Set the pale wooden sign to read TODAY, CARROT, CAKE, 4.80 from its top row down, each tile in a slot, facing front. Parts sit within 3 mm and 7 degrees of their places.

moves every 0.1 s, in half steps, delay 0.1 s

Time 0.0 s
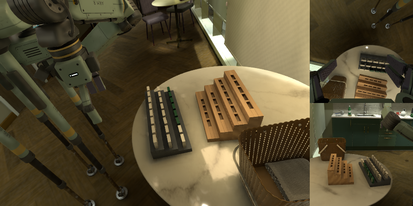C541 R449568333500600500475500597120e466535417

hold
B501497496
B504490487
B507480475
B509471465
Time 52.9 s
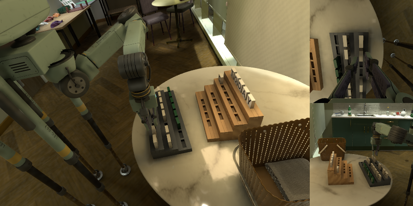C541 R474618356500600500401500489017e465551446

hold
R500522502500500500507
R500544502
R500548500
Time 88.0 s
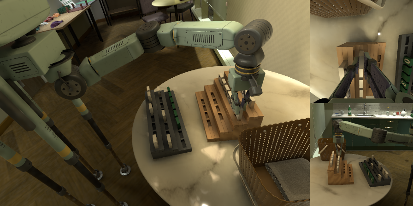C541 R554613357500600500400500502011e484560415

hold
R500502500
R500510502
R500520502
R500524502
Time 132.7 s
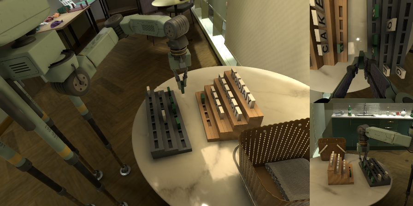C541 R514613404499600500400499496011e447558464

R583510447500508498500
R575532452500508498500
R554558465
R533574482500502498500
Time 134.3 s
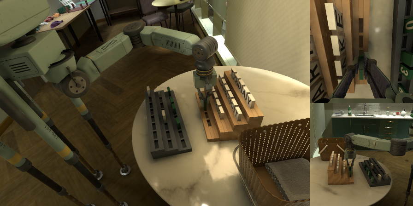C541 R531633392500600500400500502011e464568452

R500516500
hold
hold
R500500500500500500510
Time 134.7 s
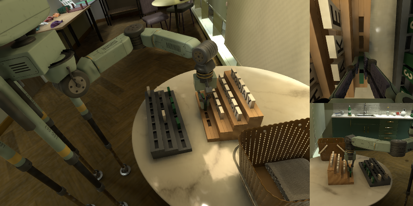C541 R531635392500600500400500502011e464569452

R500500500500500500506
hold
hold
R500496500
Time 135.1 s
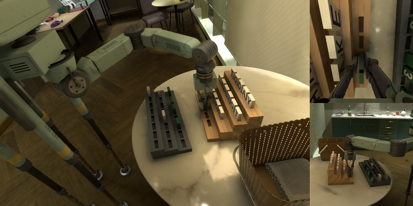C541 R531635392500600500400500502017e464569452

R500480500
R496458500
R472438500500498500500e481472513
R446426501500494500500e467466524
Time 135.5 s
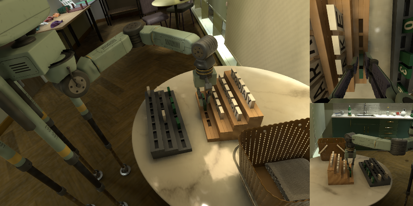C541 R529627392500600500400500502017e462565453

R422430504500490500500e452464535
R406444505500490502500
R396458504500490502500
R396476504500490502500
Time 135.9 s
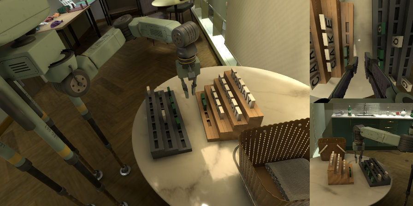C541 R510615393501600500400501495017e451558461

R412518503500490502500
R436558502500492502500
R468562500
R488542499
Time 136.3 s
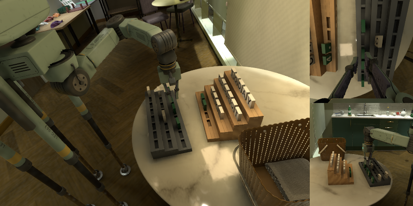C541 R496623394501600500401501489017e443561467

R496522498
hold
hold
hold
R502524502500500500507
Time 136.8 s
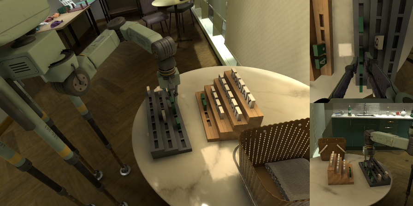C541 R496625393500600500401500489017e443562467

R502546502
R500548500
R500536498
R500520500
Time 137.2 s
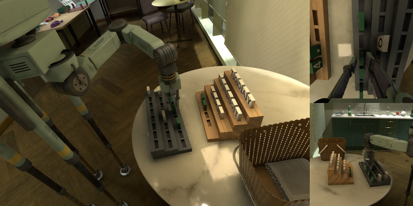C541 R496634394500600500401500489024e444566467

hold
hold
hold
R500500500500500500476
hold
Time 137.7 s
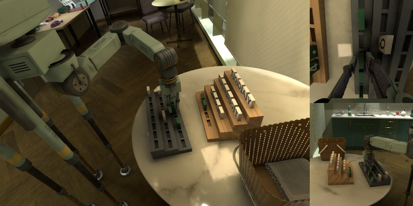C541 R496635394500600500401500489024e444567467

hold
hold
hold
hold
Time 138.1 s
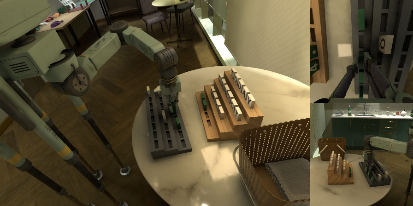C541 R496635394500600500401500489012e444567467

hold
hold
hold
hold
R500478500
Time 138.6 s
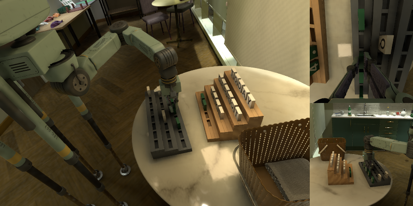C541 R496635394500600500401500489011e444567467

R506458498
R535446488500504500500
R565446476500506500500
R586448469500508500500
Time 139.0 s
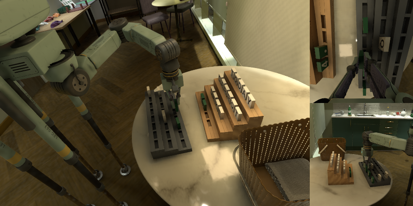C541 R503625391500600500400500492011e449562463

R594454467500510500500
R596462465500510500500
R594478467500510498500
R576522474500508498500
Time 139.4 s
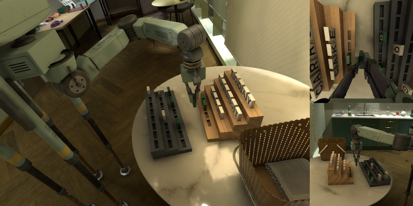C541 R523617384499600500400499499011e463559451

R555562481500506498500
R529570492
R510552499
R500528500
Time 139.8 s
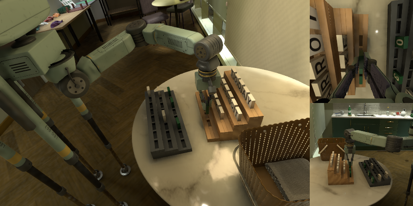C541 R531629381499600500400499501011e469565447

hold
hold
hold
R500510500500502500500
R500520500
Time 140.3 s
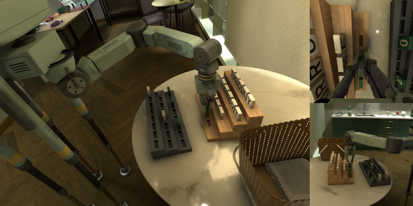C541 R531630381500600500400500501011e469566447

R500526500
R500524500
R500516500
hold
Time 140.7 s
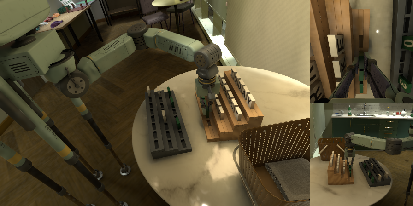C541 R531635381500600500400500502011e469569447

hold
R500500500500500500510
R500500500500500500506
hold
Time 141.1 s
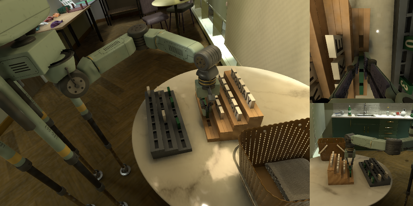C541 R531635381500600500400500502013e469569447

hold
R500496500
R500480500
R496460500
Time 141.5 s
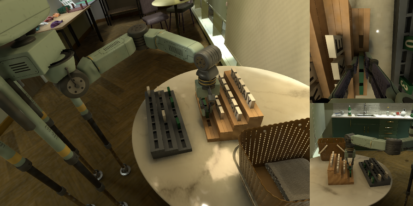C541 R531635381500600500400500502017e469568447

R474442493500496500500
R449430483500494500500
R425434476500492500500e475466519
R411444471500490500500e475472519
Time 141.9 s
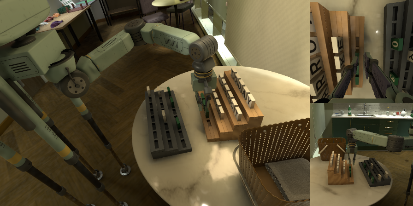C541 R523622379500600500400500499017e465560449

R405458471500488502500e475472517
R406472469500488502500
R421514474500492502500
R443554481500494502500
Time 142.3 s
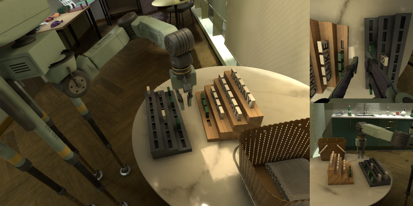C541 R504614373501600500400501491017e461556452

R468562490
R488544495
R498522498
hold
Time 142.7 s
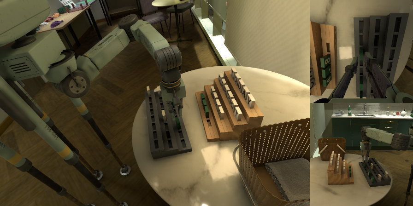C541 R498625371500600500401500489017e461560453

hold
hold
R500524500500500500507
R500546500
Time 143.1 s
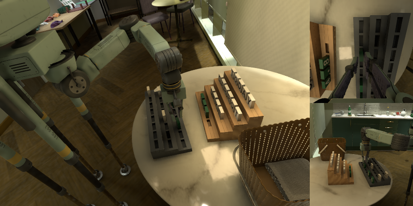C541 R498627371500600500401500489018e461561453

R500550500
R500538500
R498520500
hold
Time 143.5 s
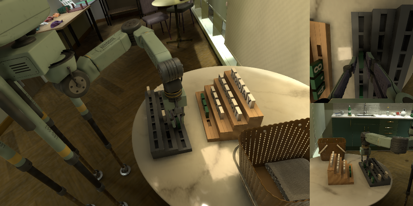C541 R498635371500600500401500489024e462565453

R500500500
hold
R500500500500500500476
hold
hold
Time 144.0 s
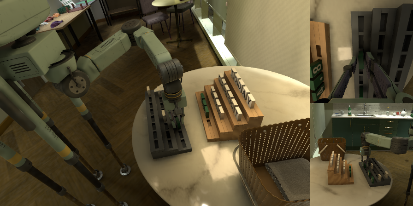C541 R498635371500600500401500489018e462565453

hold
hold
hold
hold
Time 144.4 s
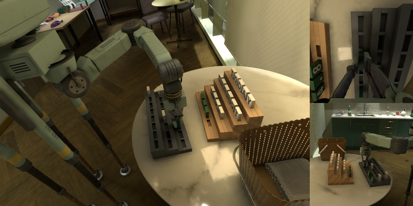C541 R498635371500600500401500490011e462565453

hold
R500478500
R504458500500492500500
R516456501500456500500
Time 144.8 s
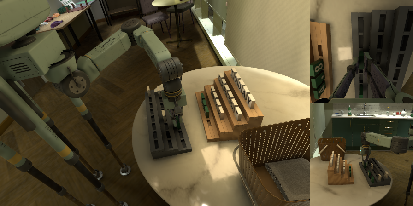C541 R498631371500600500401500487011e462562453

R530466500500420500500
R538474498500402500500
R540478498500398500500
R538480498500398500500
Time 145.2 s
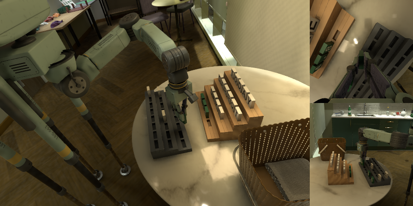C541 R506625370499600500429500429011e463556450

R538480498500396498500
R538482498500398498500
R538482500500396498500e507478482
R538482500500398500500
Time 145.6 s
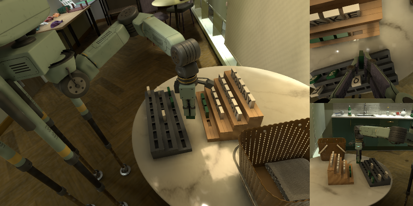C541 R514621370500600500498500400011e465550446

R538482498500396500500e515504485
R538486498500396500500e515506485
R538492498500396498500e513494481
R536498500500398498500
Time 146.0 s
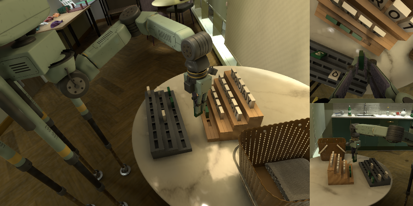C541 R522618370500600500568500427011e468549442

R536508498500400500500e515504481
R536534498500406500500e521530487
R532558500500416500500e523536487
R520556499500446498500
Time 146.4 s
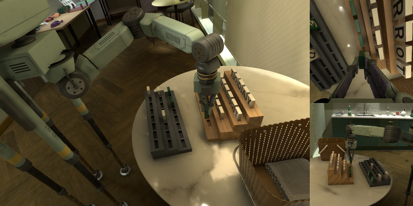C541 R530624370499600500599501487011e472553438

R508540500500476498500
R502520500
R500508500
R500500500500500500500
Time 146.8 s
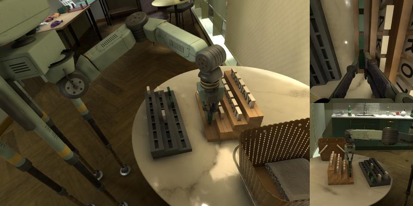C541 R531630369500600500600500498011e473555438

hold
R500500500
R500510500
R500520500500498500500
R500524500
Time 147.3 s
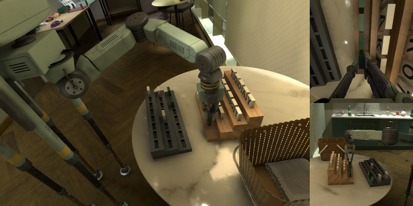C541 R531632370500600500600500499011e473556438

R500522500
R500514500
R500506500
hold
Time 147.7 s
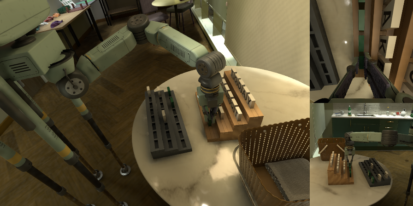C541 R531635369500600500600500499011e473558438

hold
R500500500500500500510
R500500500500500500506
hold
hold
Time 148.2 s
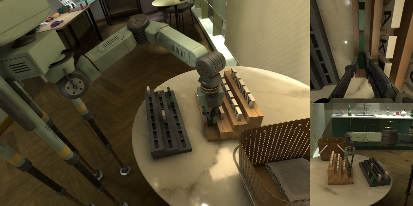C541 R531635369500600500600500499017e473558438

R500496500
R500482502
R500462502
R498436500
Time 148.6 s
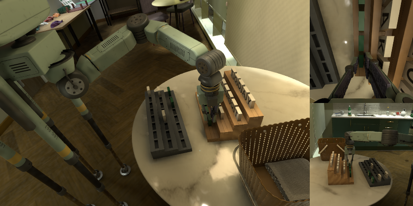C541 R531631370500600500600500499017e473556438

R496420500
R496442500
hold
hold
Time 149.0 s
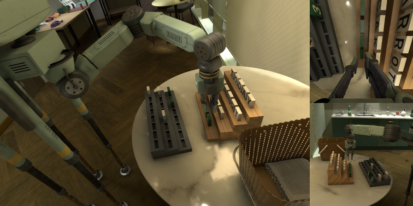C541 R530620370500600500600500499017e471550438

hold
hold
R488480499500500500540
R474460501500500500540
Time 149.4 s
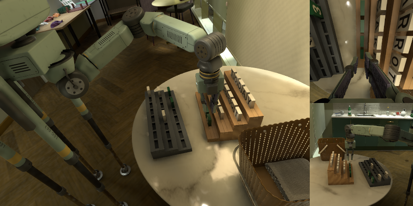C541 R529619370500600500600500499018e470550438

R450446501500500500540e473472521
R430444502500500502540e472496535
R422452502500500502540e470498536
R424464502500500500540e468488530
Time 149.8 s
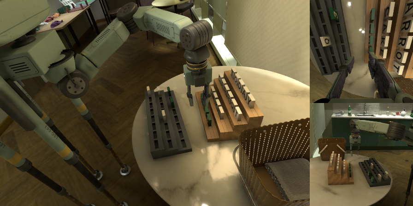C541 R516608370500600500600500499048e464546444

R444480501500500500540
R466490500500500502540
R486498501500500502534
R496500500500500502500
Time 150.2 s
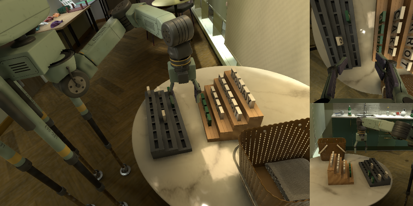C541 R508605370501600500600499499084e460544447

R500500500
hold
hold
hold
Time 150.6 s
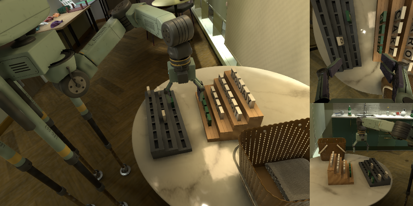C541 R508605370500600500600500499100e460544447

hold
hold
hold
hold
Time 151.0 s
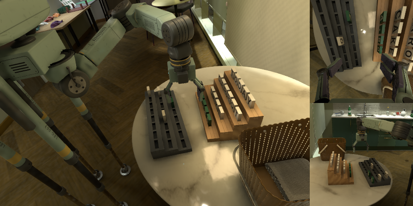C541 R508605370500600500600500499100e460544447

hold
hold
hold
hold
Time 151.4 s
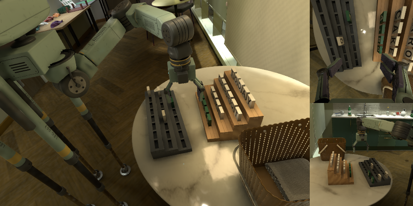C541 R508605370500600500600500499100e460544447

done
